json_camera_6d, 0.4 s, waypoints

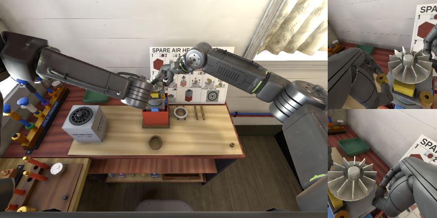R -6 -107 603, -35 73 58, -51 -67 54, 0, tips 17 31 89, 16 48 89, 5 37 62, -8 34 55, -18 33 50. L -71 -56 558, 33 27 90, 72 55 -43, 6, tips 15 -26 90, 15 -51 92, 6 -38 53, -9 -36 47, -18 -35 43. Base. Head 0 53. Camera 1432, 0 -61 -79
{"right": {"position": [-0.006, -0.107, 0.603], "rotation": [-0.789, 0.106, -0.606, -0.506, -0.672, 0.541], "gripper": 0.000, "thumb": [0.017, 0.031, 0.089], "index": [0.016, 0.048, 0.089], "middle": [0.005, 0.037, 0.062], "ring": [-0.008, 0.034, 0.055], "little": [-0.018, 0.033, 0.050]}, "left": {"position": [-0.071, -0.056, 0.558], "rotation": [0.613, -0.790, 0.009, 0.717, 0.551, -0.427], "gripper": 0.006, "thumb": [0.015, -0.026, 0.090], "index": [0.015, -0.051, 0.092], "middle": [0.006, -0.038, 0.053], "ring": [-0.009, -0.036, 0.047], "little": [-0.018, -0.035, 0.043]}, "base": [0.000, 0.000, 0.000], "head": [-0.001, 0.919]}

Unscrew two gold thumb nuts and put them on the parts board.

{"right": {"position": [-0.007, -0.114, 0.598], "rotation": [-0.741, 0.145, -0.655, -0.574, -0.643, 0.507], "gripper": 0.001, "thumb": [0.013, 0.029, 0.092], "index": [0.015, 0.049, 0.093], "middle": [0.005, 0.037, 0.062], "ring": [-0.008, 0.034, 0.055], "little": [-0.018, 0.033, 0.050]}, "left": {"position": [-0.071, -0.058, 0.561], "rotation": [0.612, -0.790, 0.010, 0.717, 0.550, -0.429], "gripper": 0.000, "thumb": [0.016, -0.036, 0.086], "index": [0.017, -0.041, 0.086], "middle": [0.006, -0.038, 0.053], "ring": [-0.009, -0.035, 0.048], "little": [-0.018, -0.035, 0.043]}, "base": [0.000, 0.000, 0.000], "head": [0.000, 0.918]}
